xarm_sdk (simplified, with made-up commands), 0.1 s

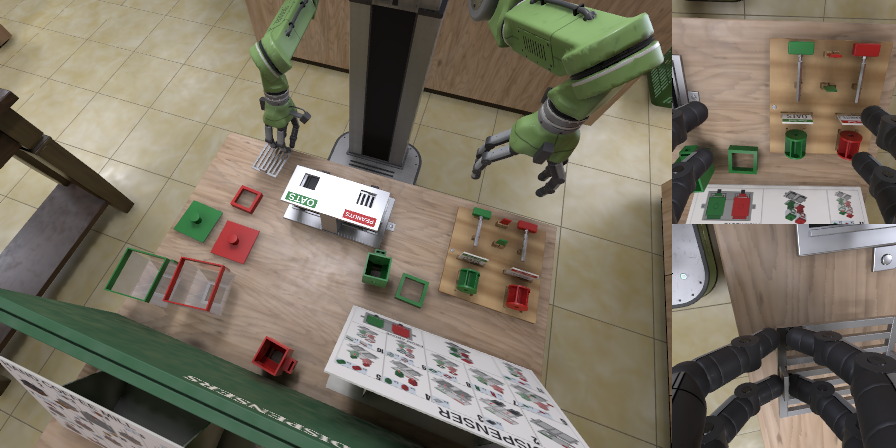R 383 -178 849, 16 0 -99, 98 -10 16, 4, tips 18 -10 147, 18 10 147, -18 8 146, -18 -7 145. L 443 366 1050, 0 0 -100, 0 100 0, 102, tips 18 59 147, 18 -59 147, -18 -60 146, -18 59 146. Base. Camera 862 182 1575, -37 -17 -91, -34 94 -4
right.set_servo_cartesian([383.2, -177.7, 849.4, 170.7, -0.7, 84.4])
right.set_gripper_position(24)
right.move_thumb(18.4, -9.8, 146.7)
right.move_index(18.4, 9.7, 146.9)
right.move_middle(-18.4, 7.6, 145.6)
right.move_ring(-18.4, -7.2, 145.2)
left.set_servo_cartesian([443.5, 365.8, 1050.2, 179.7, -0.2, 179.8])
left.set_gripper_position(688)
left.move_thumb(18.4, 59.1, 146.5)
left.move_index(18.4, -59.0, 146.7)
left.move_middle(-18.4, -59.5, 146.5)
left.move_ring(-18.4, 59.0, 146.4)
base.move(0.0, 0.0, 0.0)

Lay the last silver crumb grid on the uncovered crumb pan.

right.set_servo_cartesian([370.2, -132.5, 859.5, 170.6, -2.5, 84.4])
right.set_gripper_position(26)
right.move_index(18.4, 9.6, 146.9)
right.move_middle(-18.4, -9.5, 136.6)
right.move_ring(-18.4, 9.2, 136.6)
left.set_servo_cartesian([443.3, 365.9, 1050.2, 179.8, -0.1, 179.8])
left.set_gripper_position(690)
left.move_index(18.4, -58.9, 146.7)
left.move_middle(-18.4, -59.4, 146.5)
left.move_ring(-18.4, 59.3, 146.3)
base.move(0.2, 0.1, 0.0)
